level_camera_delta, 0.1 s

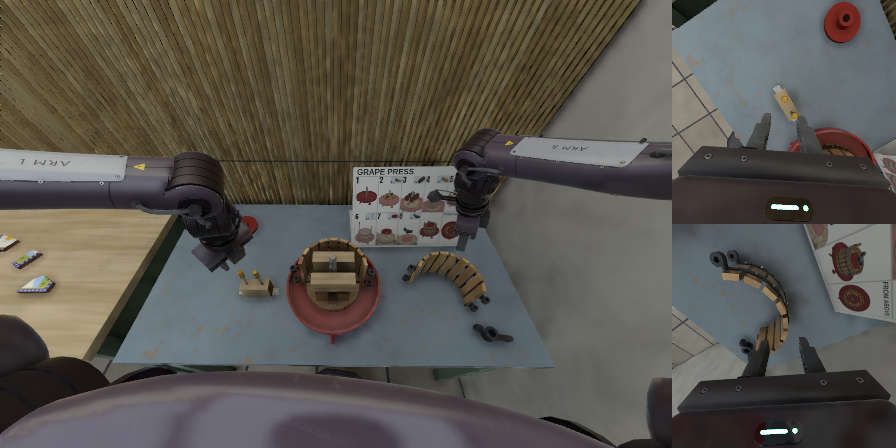R 359 528 364, 23 97 -11, 44 0 90, 41. L -258 491 281, -21 97 15, 60 0 80, 36. Base. Camera 733, 0 78 63, 100 0 0

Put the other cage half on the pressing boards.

R500502503500500500500 L500501503500500500500 B498498506
